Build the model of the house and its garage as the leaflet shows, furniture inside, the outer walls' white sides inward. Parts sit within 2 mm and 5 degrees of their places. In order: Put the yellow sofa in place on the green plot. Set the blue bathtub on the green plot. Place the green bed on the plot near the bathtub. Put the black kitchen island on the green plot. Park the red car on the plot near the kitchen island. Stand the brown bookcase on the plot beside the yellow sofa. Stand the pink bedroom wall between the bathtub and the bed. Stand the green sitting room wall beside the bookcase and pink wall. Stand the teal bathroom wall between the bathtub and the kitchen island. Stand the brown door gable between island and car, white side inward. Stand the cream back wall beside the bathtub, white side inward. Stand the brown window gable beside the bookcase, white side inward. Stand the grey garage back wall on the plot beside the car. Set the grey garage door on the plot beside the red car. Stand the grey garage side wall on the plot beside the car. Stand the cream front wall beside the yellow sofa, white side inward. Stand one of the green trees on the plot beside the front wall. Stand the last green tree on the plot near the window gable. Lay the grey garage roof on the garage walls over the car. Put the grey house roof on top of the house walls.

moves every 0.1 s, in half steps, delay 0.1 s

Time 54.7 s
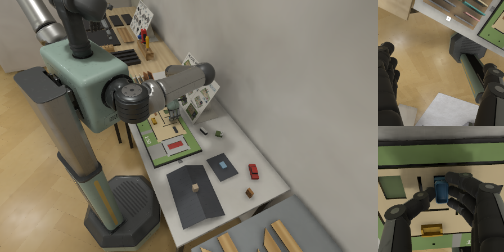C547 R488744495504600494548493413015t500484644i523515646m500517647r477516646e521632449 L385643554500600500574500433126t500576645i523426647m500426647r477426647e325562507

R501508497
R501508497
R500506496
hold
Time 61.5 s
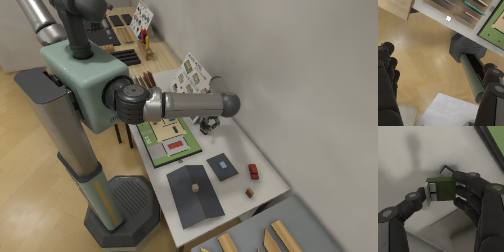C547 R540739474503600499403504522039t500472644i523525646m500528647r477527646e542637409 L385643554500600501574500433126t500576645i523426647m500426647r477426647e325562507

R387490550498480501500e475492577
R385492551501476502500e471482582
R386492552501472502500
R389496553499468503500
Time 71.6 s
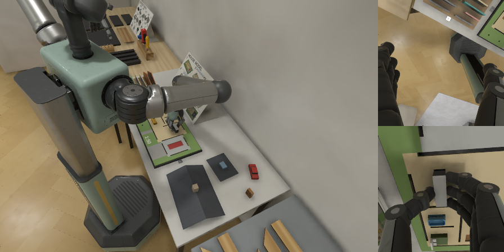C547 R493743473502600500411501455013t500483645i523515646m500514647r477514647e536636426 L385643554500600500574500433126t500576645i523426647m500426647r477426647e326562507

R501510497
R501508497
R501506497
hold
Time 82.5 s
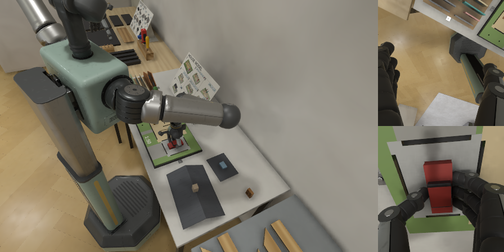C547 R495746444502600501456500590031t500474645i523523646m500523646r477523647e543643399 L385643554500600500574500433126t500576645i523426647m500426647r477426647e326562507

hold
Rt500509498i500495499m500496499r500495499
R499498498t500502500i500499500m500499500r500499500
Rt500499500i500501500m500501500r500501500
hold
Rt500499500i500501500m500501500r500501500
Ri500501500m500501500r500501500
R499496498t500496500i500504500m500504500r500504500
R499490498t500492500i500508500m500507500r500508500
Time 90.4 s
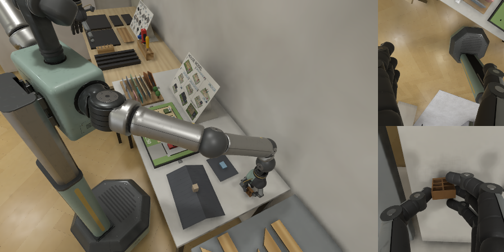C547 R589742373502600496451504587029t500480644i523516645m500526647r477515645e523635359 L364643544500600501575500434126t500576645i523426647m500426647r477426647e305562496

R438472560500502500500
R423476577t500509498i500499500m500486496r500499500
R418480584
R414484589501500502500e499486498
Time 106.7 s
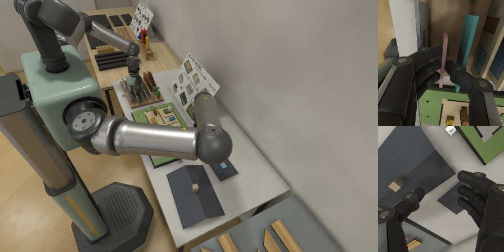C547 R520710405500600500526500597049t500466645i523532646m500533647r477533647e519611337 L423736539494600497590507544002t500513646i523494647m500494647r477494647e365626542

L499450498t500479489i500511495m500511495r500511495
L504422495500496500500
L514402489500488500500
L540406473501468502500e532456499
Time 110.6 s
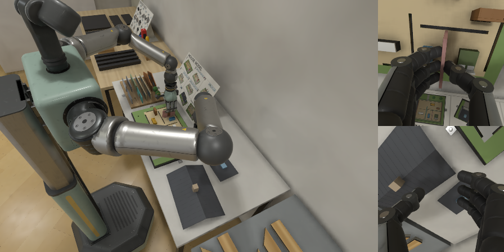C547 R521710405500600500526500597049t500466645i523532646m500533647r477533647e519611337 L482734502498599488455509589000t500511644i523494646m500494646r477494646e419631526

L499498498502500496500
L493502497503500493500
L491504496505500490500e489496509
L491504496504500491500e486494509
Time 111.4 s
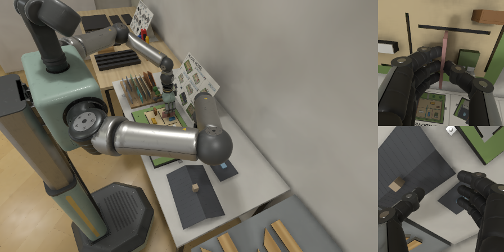C547 R520711405500600500526500597049t500466645i523532646m500533647r477533647e519611337 L481735502504600492456509589000t500511644i523494646m500494646r477494646e416631529

hold
Lt500484492i500509496m500509496r500509496
L497496499t500493497i500504498m500504498r500504498
Lt500501500i500499500m500499500r500499500
hold
Li500499500m500499500r500499500
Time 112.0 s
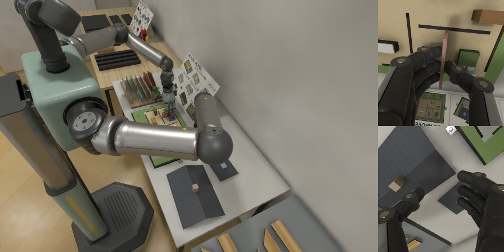C547 R520710405500600500526500597049t500466645i523532646m500533647r477533647e519611337 L481735502504600492456509589002t500513645i523493647m500493647r477493647e416631529

Lt500501500m500499500r500499500
L497496499t500502500i500498500m500498500r500498500
L498490501t500506500i500493500m500493500r500493500
L498476501t500510500i500489500m500489500r500489500
L493464504500504500500t500510500i500488500m500488500r500488500
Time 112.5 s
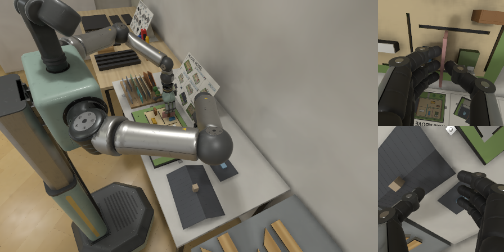C547 R521710405500600500526500597049t500466645i523532646m500533647r477533647e519611337 L481734502504600492456509589007t500515645i523490647m500490647r477490647e415630529

L476462522500514500500t500506500m500492500
L458466545500526500500t500502500
L438476567501538502500
L426482585501548502500
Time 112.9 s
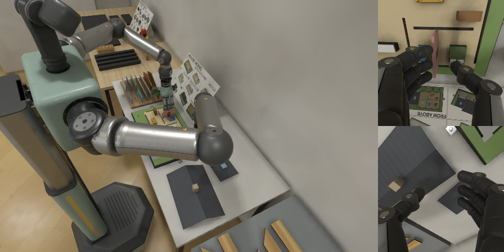C547 R521711405500600500526500597049t500466645i523532646m500533647r477533647e519611337 L478728505504600492463509592026t500523645i523480647m500480647r477480647e410625532

L419488589500550500500e432474526
L419492589500550500500
L420494590502554499500
L420496590500554500500
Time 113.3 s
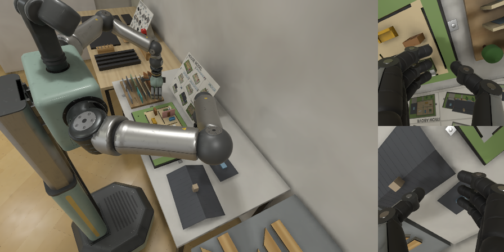C547 R520710405500600500526500597049t500466645i523532646m500533647r477533647e519611337 L462724523500600492497508600027t500523645i523479647m500479647r477479647e394620539

L420500588501552502500
L420502588503552501500e452488506
L422502589502552499500e449500506
L422502587500552500500e455512504
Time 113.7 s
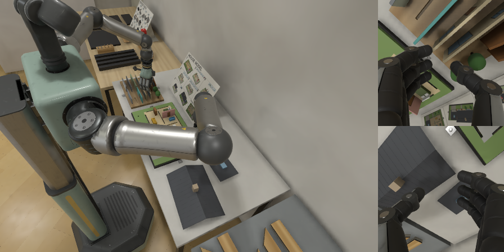C547 R520711405500600500526500597049t500466645i523532646m500533647r477533647e519611337 L442724546497600493541507591027t500523645i523479647m500479647r477479647e379617541

L420506588501552502500
L422506587502552499500e465514501
L426508582502552499500
L432512576500548500500
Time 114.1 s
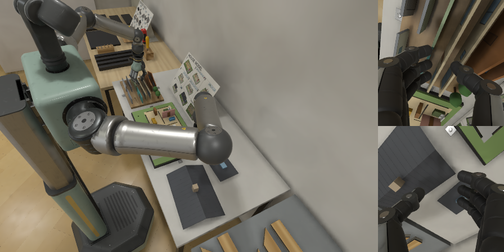C547 R520710405500600500526500597049t500466645i523532646m500533647r477533647e519611337 L427726563495600495569507572027t500523645i523479647m500479647r477479647e368620542

L449512558500536500500e489520502
L464512537503524501500e494516501
L480510517503512501500e501506502
L497504502e507504500
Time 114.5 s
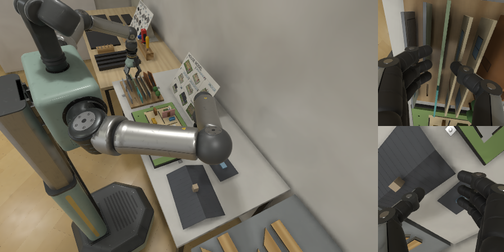C547 R520710405500600500526500597049t500466645i523532646m500533647r477533647e519611337 L412729579494600497589507545027t500523645i523479647m500479647r477479647e364623542

hold
L501496497
L499498498500500500500
hold
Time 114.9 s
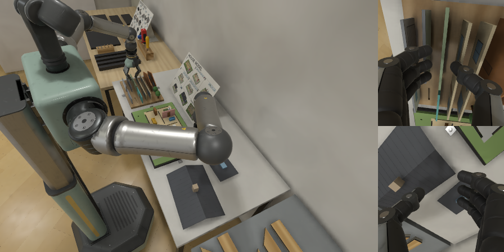C547 R520710405500600500526500597049t500466645i523532646m500533647r477533647e519611337 L412730579494600497589507544027t500523645i523479647m500479647r477479647e364623542

Lt500498500i500502500m500502500r500502500
L501506497t500495500i500505500m500505500r500505500
L502514496i500505500
L501518494t500495500i500505500m500505500r500505500
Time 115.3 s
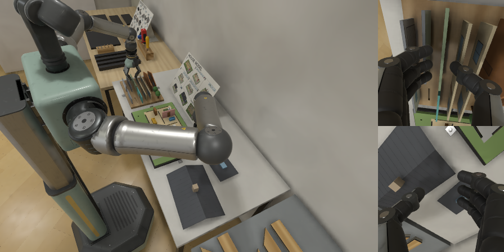C547 R520710405500600500526500597049t500466645i523532646m500533647r477533647e519611337 L412731580494600497590507544024t500522645i523480647m500481647r477480647e365624542

L501520494t500495500i500505500m500505500r500505500
L501518497t500495500i500505500m500505500r500505500e511520503
L499512498t500495500i500505500m500505500r500505500
L498504497500500500500t500495500i500505500m500505500r500505500
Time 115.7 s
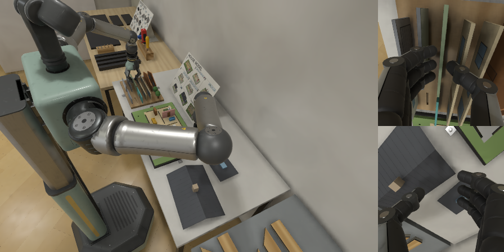C547 R520710405500600500526500597049t500466645i523532646m500533647r477533647e519611337 L413735579494600497590507544012t500516645i523486647m500486647r477486647e366626542

L501498497t500495500i500505500m500505500r500505500
Lt500495500i500505500m500505500r500505500
Lt500495500i500506500m500505500r500505500
Lt500496498i500502499m500502499r500502499
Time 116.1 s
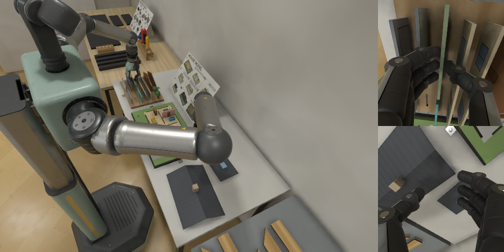C547 R520710405500600500526500597049t500466645i523532646m500533647r477533647e519611337 L413736579494600497590507544003t500512645i523491647m500491647r477491647e366627542

L498494497t500488494i500505497m500506497r500505497
L498478497t500481489i500509495m500509495r500509495
L499454498t500480489i500510495m500511495r500510495
L500426500i500511495m500511495r500511495
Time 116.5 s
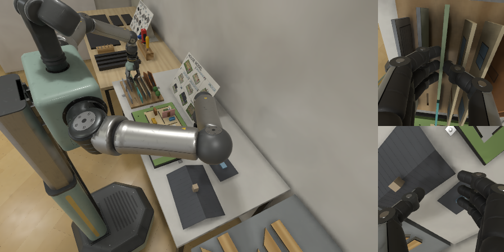C547 R520710405500600500526500597049t500466645i523532646m500533647r477533647e519611337 L412734579494600497590507544000t500510644i523492646m500493647r477492646e365626542

L501410494
L515412472e493462497
L533428447
L550442426
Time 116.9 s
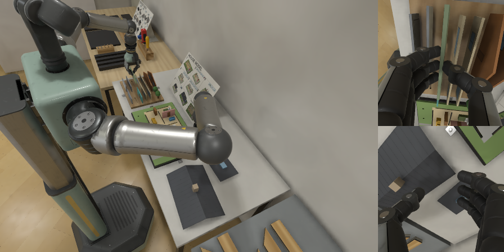C547 R520710405500600500526500597049t500466645i523532646m500533647r477533647e519611337 L414717577494600497590506544000t500510644i523493646m500493646r477493646e361619541

L561456410499500503500e533476500
L566468402e547466499
L567476399501500502500e553468498
L567482396e563478496
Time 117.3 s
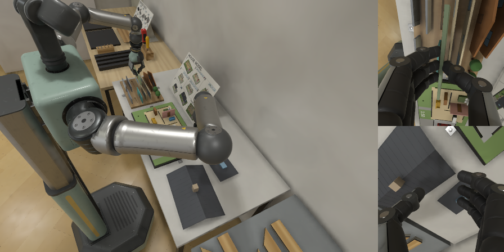C547 R520710405500600500526500597049t500466645i523532646m500533647r477533647e519611338 L427707559493600497590508544000t500510644i523493646m500493646r477493646e365613541

L567488396e570470491
L567494396500500500500e581472487
L567498396e585484485
L567504399e592498480
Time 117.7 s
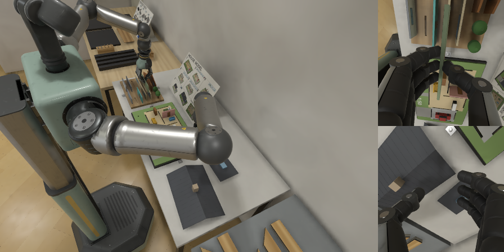C547 R520710405500600500526500597049t500466645i523532646m500533647r477533647e519611338 L442705537492600499590508544000t500510644i523493646m500493646r477493646e380607540

L568510398500500500500e594502477
L567518399e599508469
L563526401500500500500
L556538413500500500500
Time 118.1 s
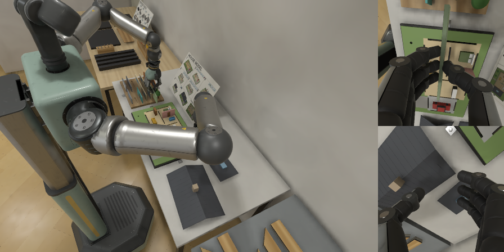C547 R520710405500600500526500597049t500466645i523532646m500533647r477533647e519611337 L458707514491600499589508544000t500510644i523493646m500493646r477493646e400607535

L546554426
L526570455500500500500
L508578483
L496570498
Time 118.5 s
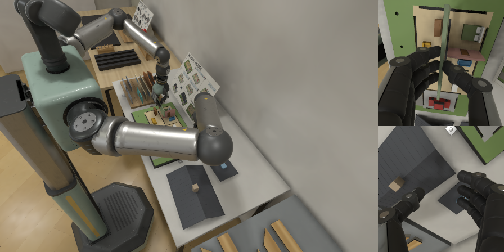C547 R521711405500600500526500597049t500466645i523532646m500533647r477533647e519611337 L468719499490600500589509544000t500510644i523493646m500493646r477493646e416615528

L496552500
L497530502
L497510499
hold
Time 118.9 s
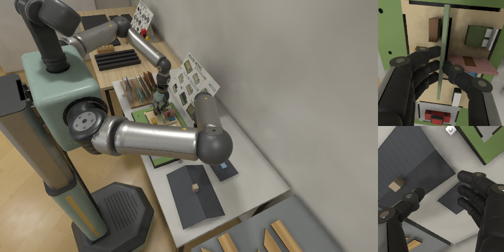C547 R520710405500600500526500597049t500466645i523532646m500533647r477533647e519611337 L468732499490600499589509544000t500510644i523493646m500493646r477493646e419622527

L497498499
hold
hold
L498498501
L502498503498500501500
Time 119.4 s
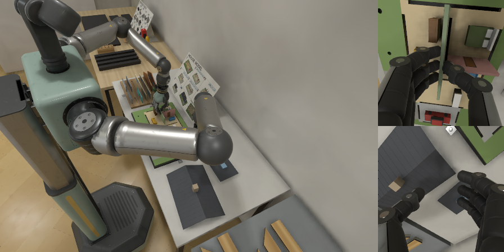C547 R521710405500600500526500597049t500466645i523532646m500533647r477533647e519611337 L468732499490600499589509544000t500510644i523493646m500493646r477493646e419622527

L506498506
L505500504
L501506502
L498510501
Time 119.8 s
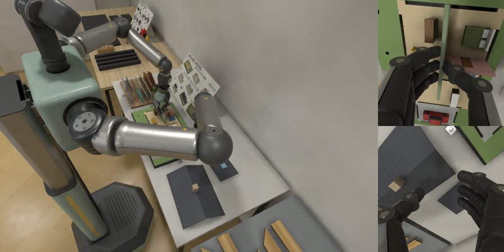C547 R521711405500600500526500597049t500466645i523532646m500533647r477533647e519611337 L470732500490599499589510544000t500510644i523493646m500493646r477493646e419623526

L497510499
L498504497
L501498494m500512494
L500498496
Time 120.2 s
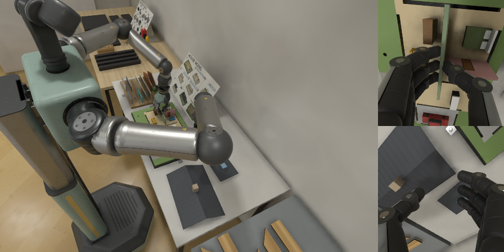C547 R520710405500600500526500597049t500466645i523532646m500533647r477533647e519611337 L470734499490599499589510544000t500510644i523493646m500493646r477493646e420624526

L497502499497500499500
L497504502494500499500
L496504505
L495504503496498498500
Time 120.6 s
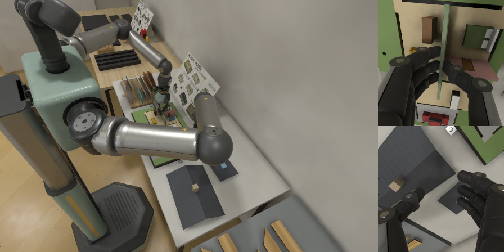C547 R521710405500600500526500597049t500466645i523532646m500533647r477533647e519611337 L470735499490599496589510544000t500510644i523493646m500493646r477493646e419624526

L497502502
L498500501500500500500
hold
hold
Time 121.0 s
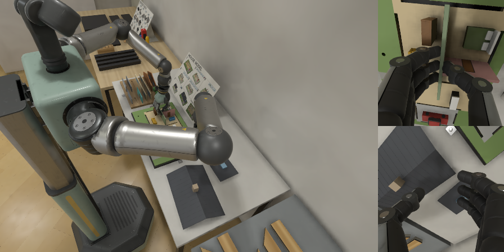C547 R520710405500600500526500597049t500466645i523532646m500533647r477533647e519611337 L470735500491599495589510544000t500510644i523493646m500493646r477493646e418625527

L497498499t500490496i500506498m500507498r500506498
L497496499t500499500i500501500m500501500r500501500
Lt500501500i500499500m500499500r500499500
hold
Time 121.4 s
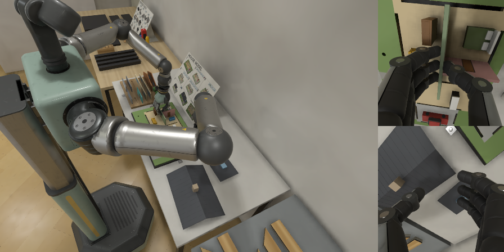C547 R521710405500600500526500597049t500466645i523532646m500533647r477533647e519611337 L470735500491599495589510544001t500511645i523492647m500492647r477492647e418625527

Lt500500499i500499499m500499499r500499499
Lt500501499
L497496499t500504500i500495500m500495500r500495500
L497490499t500509500i500491500m500491500r500491500
L497478502t500511500i500489500m500489500r500489500
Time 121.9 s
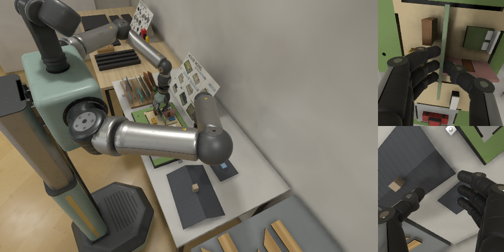C547 R521710405500600500526500597049t500466645i523532646m500533647r477533647e519611337 L470735500491599495589510544005t500513644i523490646m500490646r477490646e418625527

L493468504t500508500
L479470520
L462478541
L442482562501500497500
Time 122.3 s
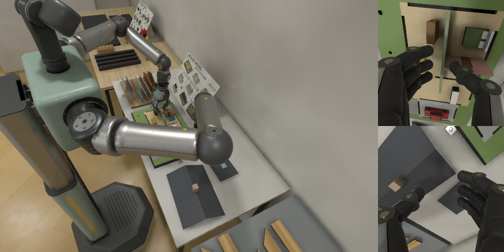C547 R521711405500600500526500597049t500466645i523532646m500533647r477533647e519611337 L468729502491599495589510544025t500522645i523480646m500480646r477480646e415622529

L427488576
L423490584
L423494584
L422498587502500499500
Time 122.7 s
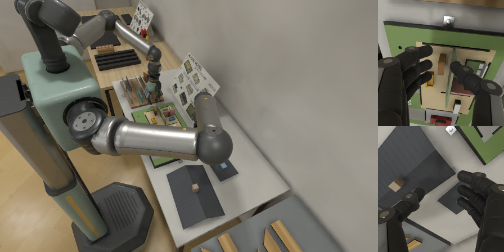C547 R520710405500600500526500597049t500466645i523532646m500533647r477533647e519611337 L454727517492600496589509544026t500523645i523479646m500479646r477479646e398619537

L424500583e419494518
L424504583e429496511
L434506575
L450512555502500499500
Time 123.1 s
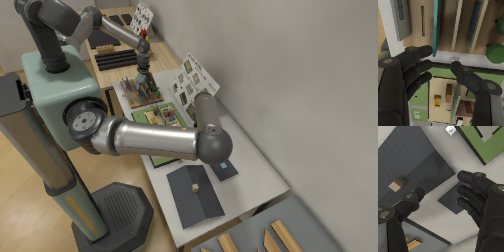C547 R520710405500600500526500597049t500466645i523532646m500533647r477533647e519611337 L437727536493600496589508544026t500523645i523479646m500479646r477479646e378618541

L467514535e469524503
L483510515
L495504503
L501500497
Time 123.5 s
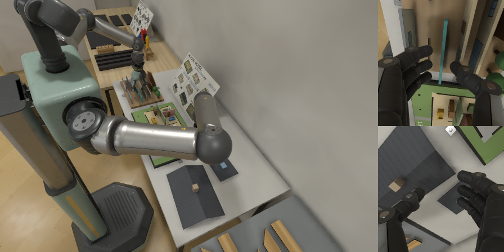C547 R520710405500600500526500597049t500466645i523532646m500533647r477533647e519611337 L429730545494600496589507544026t500523645i523479646m500479646r477479646e370622542

hold
hold
hold
hold
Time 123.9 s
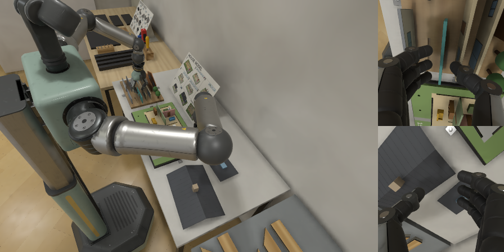C547 R520710405500600500526500597049t500466645i523532646m500533647r477533647e519611337 L429730545494600497589507544026t500523645i523479646m500479646r477479646e370622542

hold
L501498497
hold
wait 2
L498506497t500497500i500503500m500503500r500502500
